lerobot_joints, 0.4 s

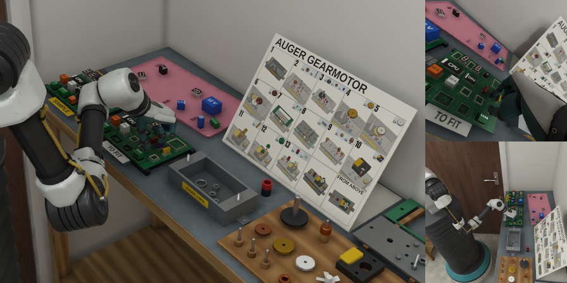R joints 0 20 105 -9 -81 51, 419 -401 49, 0 0 -100, 68 -73 0, 13, tips 15 27 125, 15 66 125, 7 43 74, -10 40 66, -21 39 59. Torso joints 447. Base. Camera -955 -534 1039, 81 0 -58, 4 -100 6
{"j1.pos": -0.2, "j2.pos": 20.0, "j3.pos": 105.5, "j4.pos": -8.6, "j5.pos": -80.8, "j6.pos": 51.1, "grip.pos": 14, "thumb_x.pos": 15.0, "thumb_y.pos": 26.5, "thumb_z.pos": 124.7, "index_x.pos": 15.3, "index_y.pos": 66.2, "index_z.pos": 124.7, "middle_x.pos": 6.7, "middle_y.pos": 43.3, "middle_z.pos": 73.9, "ring_x.pos": -9.6, "ring_y.pos": 40.1, "ring_z.pos": 65.8, "little_x.pos": -21.1, "little_y.pos": 39.1, "little_z.pos": 59.3, "t1.pos": 447.3, "forward.pos": 0.0, "left.pos": 0.0, "turn_left.pos": 0.0}

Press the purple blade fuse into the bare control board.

{"j1.pos": -0.5, "j2.pos": 19.6, "j3.pos": 103.4, "j4.pos": -8.4, "j5.pos": -79.3, "j6.pos": 51.1, "grip.pos": 14, "thumb_x.pos": 14.9, "thumb_y.pos": 26.7, "thumb_z.pos": 124.6, "index_x.pos": 15.2, "index_y.pos": 67.5, "index_z.pos": 125.8, "middle_x.pos": 6.6, "middle_y.pos": 43.4, "middle_z.pos": 73.5, "ring_x.pos": -9.6, "ring_y.pos": 40.1, "ring_z.pos": 65.6, "little_x.pos": -21.3, "little_y.pos": 39.6, "little_z.pos": 59.0, "t1.pos": 447.2, "forward.pos": 0.0, "left.pos": 0.1, "turn_left.pos": 0.0}
